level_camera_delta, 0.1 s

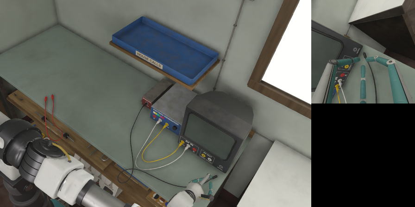R 347 1238 648, 58 50 64, -34 86 -37, 22, tips 0 -18 199, 15 8 199, -15 9 200. Base. Camera 1283, 6 74 67, 100 -8 0

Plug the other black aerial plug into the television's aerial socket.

R496501504500514500499t500501500i500499500m500500500 B500500500
